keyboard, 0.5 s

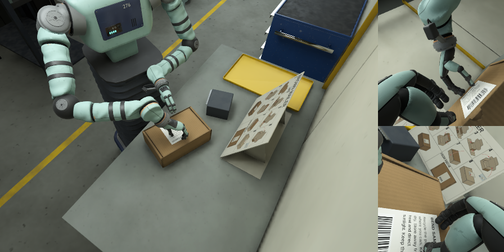R -45 851 558, 0 100 0, 99 0 -12, 34, tips 13 18 104, 18 64 106, 3 64 107. L -74 833 678, 34 71 -62, -33 71 63, 16, tips 13 -25 105, 18 -53 105, 3 -53 105. Base. Camera 1773, 0 81 58, 100 -1 0

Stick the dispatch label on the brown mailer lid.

R> a27 f2 w42 e25 x3 index 0 -3 -1 middle 0 -4 -2 L> d95 r33 w27 i12 e10 j5
